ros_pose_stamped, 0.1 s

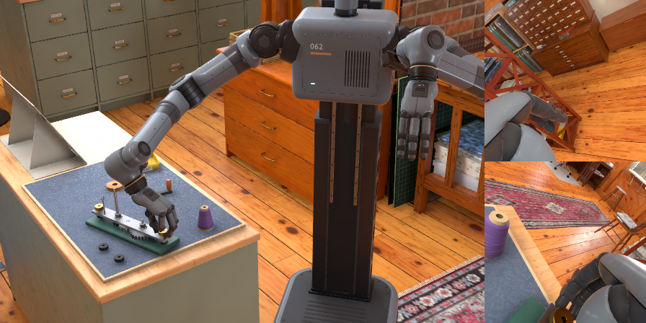R 502 -430 70, -1 -1 -100, 20 98 -1, 20, tips 16 29 123, 25 67 124, 6 65 124, -13 41 62. L 561 216 434, 0 1 -100, -100 1 0, 96, tips 17 13 122, 29 -106 123, 6 -107 125, -18 -107 121. Base. Camera 1977 253 1094, -85 -26 -45, -27 96 -3
right_pose: {position: {x: 0.5015, y: -0.4303, z: 0.0702}, orientation: {x: -0.102, y: -0.995, z: 0.005, w: 0.005}}
right_gripper: {position: 0.0203}
right_thumb: {thumb_x: 0.0162, thumb_y: 0.0290, thumb_z: 0.1225}
right_index: {index_x: 0.0253, index_y: 0.0666, index_z: 0.1241}
right_middle: {middle_x: 0.0056, middle_y: 0.0650, middle_z: 0.1236}
right_ring: {ring_x: -0.0132, ring_y: 0.0407, ring_z: 0.0621}
left_pose: {position: {x: 0.5608, y: 0.2160, z: 0.4344}, orientation: {x: -0.704, y: 0.710, z: 0.004, w: 0.002}}
left_gripper: {position: 0.0960}
left_thumb: {thumb_x: 0.0169, thumb_y: 0.0127, thumb_z: 0.1219}
left_index: {index_x: 0.0291, index_y: -0.1060, index_z: 0.1235}
left_middle: {middle_x: 0.0056, middle_y: -0.1069, middle_z: 0.1246}
left_ring: {ring_x: -0.0180, ring_y: -0.1070, ring_z: 0.1210}
base: {forward: 0.0000, left: 0.0000, turn_left: 0.000}

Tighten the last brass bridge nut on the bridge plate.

right_pose: {position: {x: 0.5013, y: -0.4302, z: 0.0703}, orientation: {x: -0.347, y: -0.938, z: 0.003, w: 0.003}}
right_gripper: {position: 0.0054}
right_thumb: {thumb_x: 0.0182, thumb_y: 0.0370, thumb_z: 0.1205}
right_index: {index_x: 0.0255, index_y: 0.0632, index_z: 0.1234}
right_middle: {middle_x: 0.0056, middle_y: 0.0632, middle_z: 0.1229}
right_ring: {ring_x: -0.0132, ring_y: 0.0407, ring_z: 0.0591}
left_pose: {position: {x: 0.5594, y: 0.2159, z: 0.4352}, orientation: {x: -0.704, y: 0.710, z: 0.004, w: 0.002}}
